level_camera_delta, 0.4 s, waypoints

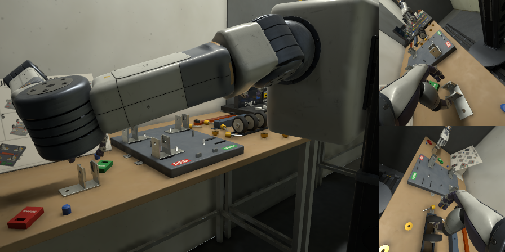R 239 172 1124, 0 100 1, -94 0 -33, 42, tips 15 18 124, 24 75 125, 6 75 125, -10 40 66, -22 39 60. L -272 255 708, -1 100 0, -78 0 -63, 57, tips 15 -11 125, 23 -82 125, 6 -83 126, -10 -40 66, -22 -39 59. Base. Camera 1164, -1 25 97, 100 2 0

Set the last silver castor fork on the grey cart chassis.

R500500500500500500501t500500500i500500500m500500500r500500500l500500499 L499532499500499500501t500501500m500500500r500500499l500500500 B500500500
